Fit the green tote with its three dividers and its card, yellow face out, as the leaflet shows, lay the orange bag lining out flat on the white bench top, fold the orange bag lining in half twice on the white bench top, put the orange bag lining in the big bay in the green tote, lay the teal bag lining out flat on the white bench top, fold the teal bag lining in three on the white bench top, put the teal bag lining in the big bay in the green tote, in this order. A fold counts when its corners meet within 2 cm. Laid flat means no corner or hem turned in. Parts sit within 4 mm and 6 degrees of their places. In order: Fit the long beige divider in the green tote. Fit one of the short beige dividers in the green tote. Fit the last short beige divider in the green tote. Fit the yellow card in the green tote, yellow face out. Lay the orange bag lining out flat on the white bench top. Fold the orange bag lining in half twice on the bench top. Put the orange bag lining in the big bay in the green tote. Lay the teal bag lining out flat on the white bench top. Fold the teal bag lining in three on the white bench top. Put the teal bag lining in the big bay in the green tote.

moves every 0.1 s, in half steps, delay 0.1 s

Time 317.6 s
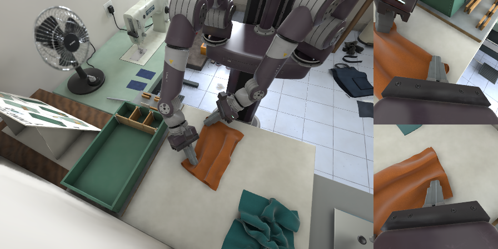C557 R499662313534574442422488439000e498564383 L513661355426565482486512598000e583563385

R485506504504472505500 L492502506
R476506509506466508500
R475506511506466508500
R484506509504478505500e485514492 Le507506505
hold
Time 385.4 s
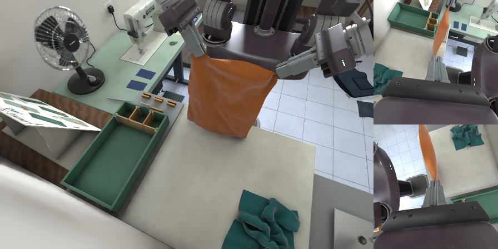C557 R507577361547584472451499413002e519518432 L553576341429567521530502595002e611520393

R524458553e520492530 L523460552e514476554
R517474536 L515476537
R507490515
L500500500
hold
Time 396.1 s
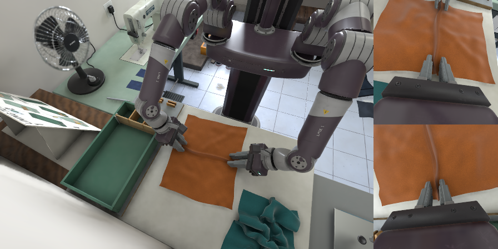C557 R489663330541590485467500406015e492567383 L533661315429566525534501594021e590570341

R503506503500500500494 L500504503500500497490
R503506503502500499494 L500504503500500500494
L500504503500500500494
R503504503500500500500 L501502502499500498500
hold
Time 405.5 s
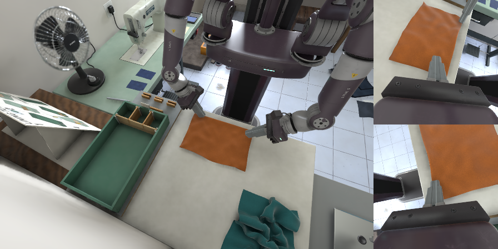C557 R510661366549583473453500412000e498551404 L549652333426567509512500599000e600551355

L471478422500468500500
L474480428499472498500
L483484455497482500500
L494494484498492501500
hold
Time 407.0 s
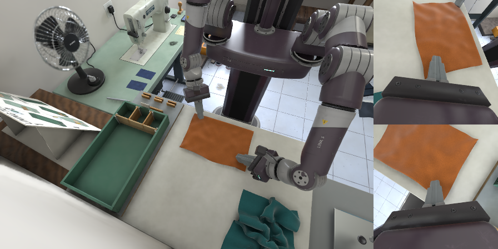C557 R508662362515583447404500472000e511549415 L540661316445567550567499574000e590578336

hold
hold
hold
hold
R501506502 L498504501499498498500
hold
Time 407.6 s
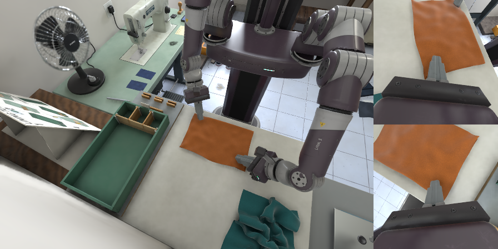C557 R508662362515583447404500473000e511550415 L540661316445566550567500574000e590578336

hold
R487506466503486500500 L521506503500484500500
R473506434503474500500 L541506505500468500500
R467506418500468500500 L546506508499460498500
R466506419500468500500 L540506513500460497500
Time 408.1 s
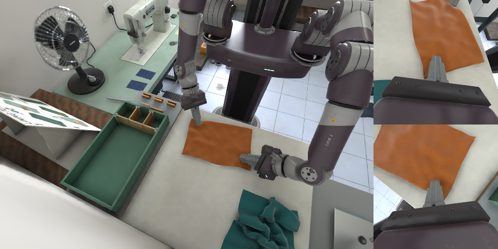C557 R503662352523584450409500459000e505551405 L546661317436566539553501585000e596571338

R466506419500468500500 L530506520502462499500
R467506418500468500500 L521506524502464499500
R469506416498468501500 L509506529500464497500
R472506417498470501500 L500506534502464496500
R474506417498470501500 L491506539503462497500
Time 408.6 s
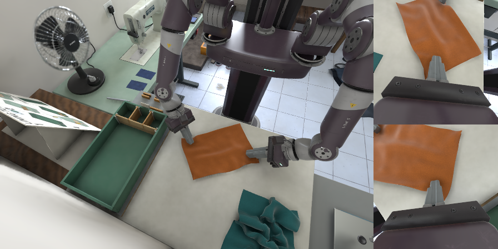C557 R495662330536583458424500435000e495558389 L550661322427566516522501598000e600562345

R480506417498468501500 L485504541502462499500
R488504421498464501500 L475504555502458499500
R498504426500462503500 L467504567502454499500
R509504433500460503500 L462504573502452496500
R515504440498462501500 L464506569502456496500
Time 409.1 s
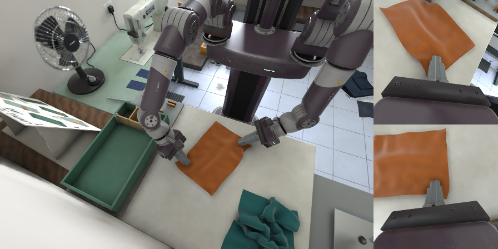C557 R493662310547584473450500413000e493576376 L542661335426566487483500599000e594556361

R512504464498476501500 L479506546502472499500
L495506522502488499500
hold
hold
R502480506 L507482505e515486521
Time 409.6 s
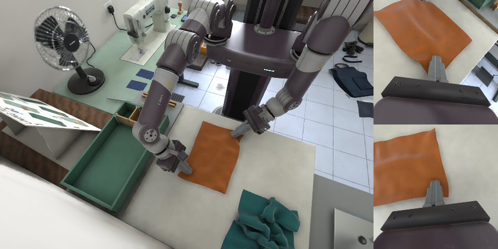C557 R494662305550584477459499409000e493584373 L539661340428566478470500596000e590556368

R506458516 L509462505502504499500e524472529
R517448545499502496500 L510456502500516500500
R529458578496502493500 L514468504500530500500
R533468595496502493500 L515478503502538499500
R536472598498502491510 L516482500502540499510
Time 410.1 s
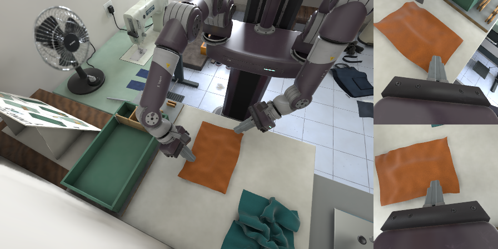C557 R499652318552581474457498410000e495563381 L541652341426566492489500599000e596549368

R537478600499502490508 L517486501500538500508
R537486600499500490520 L517488501500538500517
R537496600497496490500 L517492501500540500500
R536504598497494490528 L517498501500540500514
R536508595498494488500 L517502501500538500500
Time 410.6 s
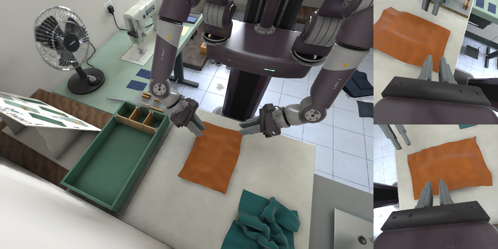C557 R509650343559575471457498410034e497550394 L545650341428567518524500597034e598550359

R533506589498494488500 L516504500500536500500
R522504560498496491500 L510502499500524500500
hold
hold
hold
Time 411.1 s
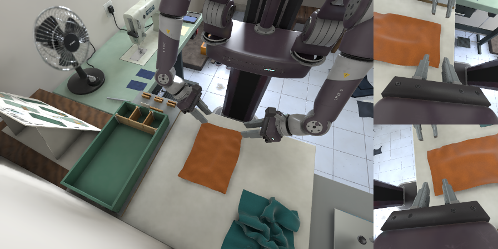C557 R513651355563572471459499409034e496549399 L547651341432567530541500591034e598552355

R501498502
R503500503 L501502504
R504514502497500505500 L493512511494500500500
R507530502494498508500 L484524516490500501500
R507536502491498511500 L481532518487500500500
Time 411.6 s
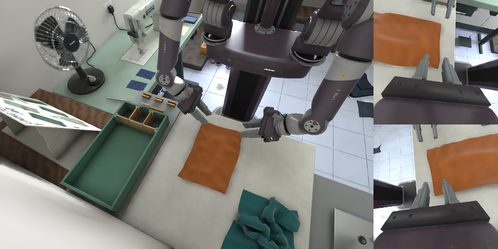C557 R514654355562573470460496409034e496550398 L546654342432568528541503591034e596553356

R508534504491500511500 L483532517487500500500
R505528503 L492526512490498501500
R503522503 L497520505
R500518500 L500516503
R501516502 L500516500
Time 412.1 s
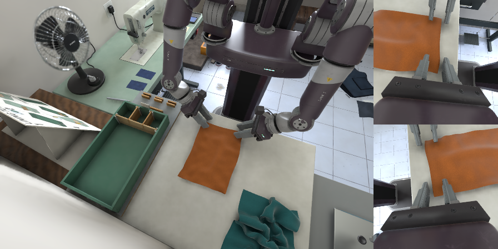C557 R515661356558574467460491409034e496555397 L543661345432569523540509591034e594557356

R500510503 L501510502
L501506502500500500500
hold
hold
R501506502
R501506502500500503497 L501506502499500498497
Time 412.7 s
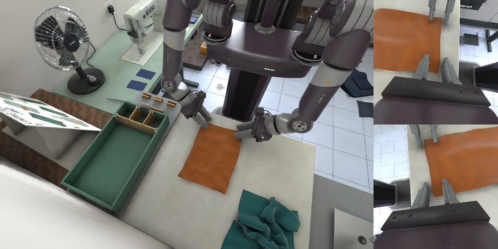C557 R515662356559574467460491409034e496555396 L543661344431568524540509591034e594558356

L502506499
R500504500498498504494 L499506496497500500496
R498504494
R496504493497500503497 L498506491494500500497
R495504491 L497506490
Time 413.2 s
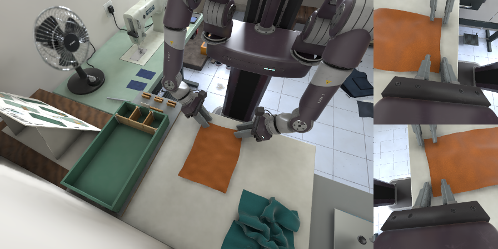C557 R515662356558574467461490409026e496555396 L543661345431568524540509591026e594558356

R496504493497502503497 L497506490496500501497
R495504491495500504500
R498504491498500501497 L495504491499498498497
R497502490515500496500 L495502488512498493500
R496500485529502488496 L495500488528500487495
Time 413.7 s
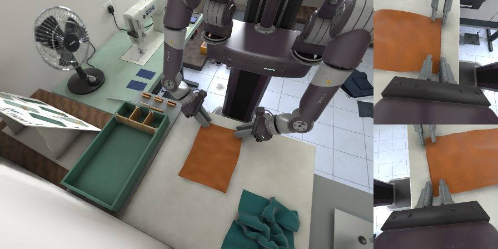C557 R515662356558574467461490409020e496556395 L543661344431569524540509591021e594559354

R497496490538502483500 L495498491537500482500
R498496494538500483500 L498498494539500481500
R499498498525500489500 L499500496525500487500
R500500500510500497500
hold
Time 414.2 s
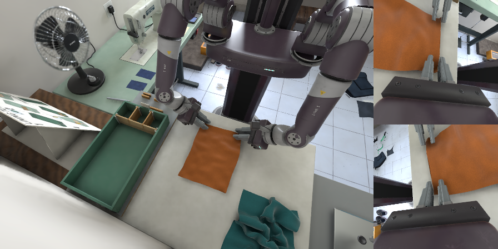C557 R514661353567573486461520410017e493559389 L542660342440568543540480589016e591561348

hold
R500504500487500506494 L501504502487498506494
R499504498472500513492 L500506500473498512492
R500504500459500519496 L500508500459500516492
R500504500454500520500 L500506500455500517495
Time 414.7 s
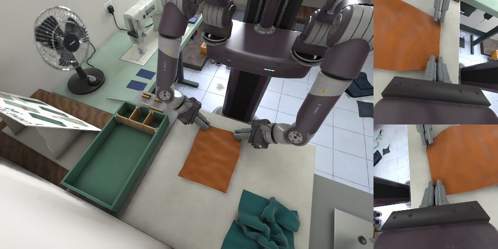C557 R514661353563574477460505408005e495556393 L542661341435569533540494591007e592559352

R500502500468500514495 L502504499468500511500
L502502499
R499500498
L500500500500500500500
L501500502
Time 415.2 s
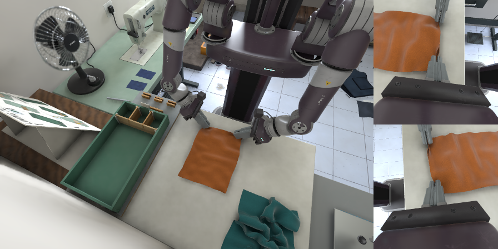C557 R514662352557573463461485409002e496556396 L542661341430569521540513591002e594558355

hold
hold
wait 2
R501486507516500494500 L504486505513500494500
R502472512528500490500 L508472509522500489500
R503464513522500492500 L509462511518500490500
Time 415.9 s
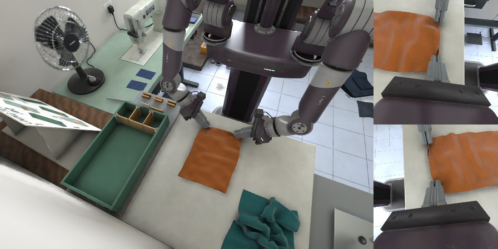C557 R514660353559574468460492409002e496554395 L542659342432569525540507591002e593556355

R503458510510500497500 L508458509
R497446490 L497448490
R486440465 L486440465
R476440447 L478440446
R474446441 L474446438
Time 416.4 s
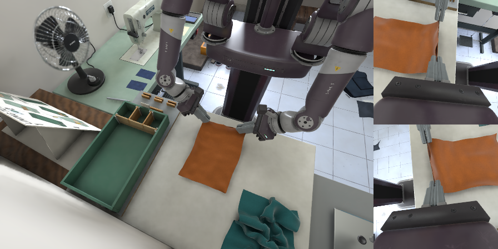C557 R512647349561575473460499408002e498546397 L541646338434570528541501591002e594548356

R474452438 L473454437
R474460435 L472460435
R472476432 L470476431
R469494429 L469494429
R470514431 L470514434
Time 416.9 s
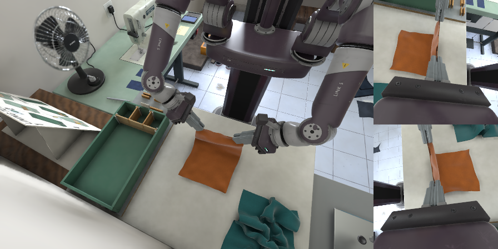C557 R504638332561575474460500408002e496550390 L533637320434569530541500591002e591552350

R474528438 L473528439498498501500
R479538450 L476538447
R482542460 L482540457
R491528476 L491528476
hold
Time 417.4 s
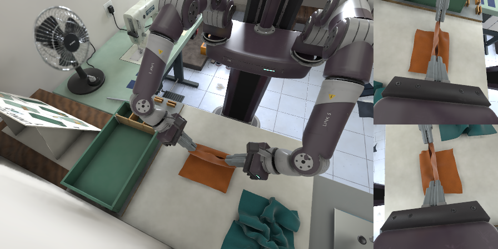C557 R498646318561575474461500408002e492564382 L527645306434569529541500591002e587566341

hold
hold
hold
hold
L501500502
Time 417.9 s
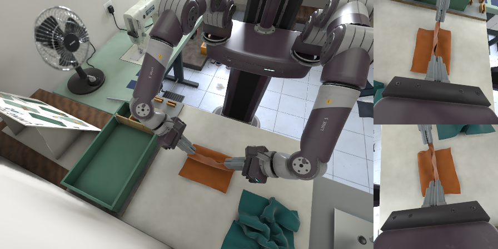C557 R498646317561575473460499408002e492564382 L526645306434569529541501591002e588566341

hold
R495494491 L495494488
R489488475 L487488469
R486496465 L482496460
R486510465 L483510462
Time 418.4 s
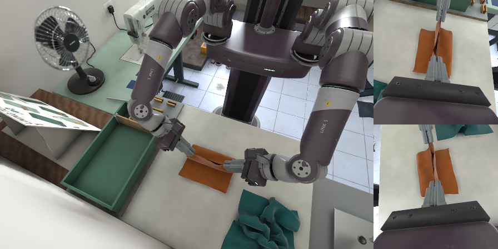C557 R496645314561575473460500408002e491568379 L525644301434569529541501591002e586571339

R487524472 L487524469
R490534479 L489532475
R494538484 L493538482
R495536488 L497538490
R498532494 L499534496
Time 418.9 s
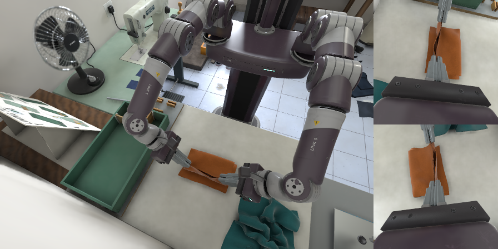C557 R493653307561575474460500408002e489581376 L521652294434569529541501591002e585585335

R499528498 L500528500
R501518502 L501518502
R501508504
hold
L501502502
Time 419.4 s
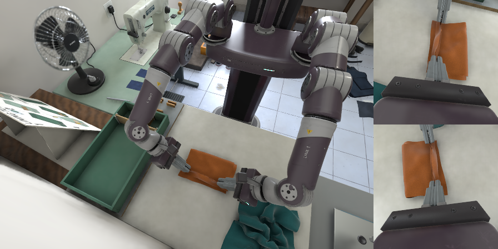C557 R493659306561575473460499408002e489585375 L521657294434569529541501591002e585589334

R501498502
L501500502
R507482512 L506484513
R513458528 L513462528
R519436544 L522440544
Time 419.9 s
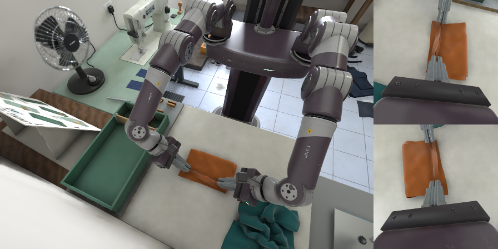C557 R494657307561575473460499408002e490579377 L521656295433569529540501591002e585582336

R524428556 L528428558
R526428562 L528428565
R527434563 L528432565
R528444565 L528442565
R527454566 L530454566
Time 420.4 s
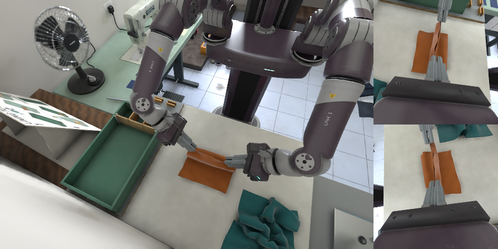C557 R500640322560575472459499409002e494554387 L528639309433569528540502592002e590557346

R524478556 L526478556
R515504537 L518506537
R501526502 L501526502
R484534466 L484534466
R478538446 L476538447
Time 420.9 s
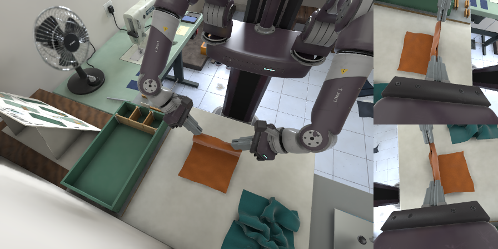C557 R503639329561575473460500408002e495553388 L531638317434569529541501591002e590556348

R476542444 L475540443
R477542448 L479542447
R480542454 L480542454
R484542459 L482542460
R485540463 L485538463
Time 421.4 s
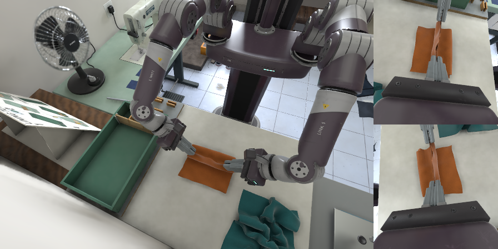C557 R497651315561575474461500408002e491571379 L525650303434569530541500591002e586574339

R486534470 L487534469
R489528478 L491530476
R495518488 L495518488
R499506496 L499506496
hold
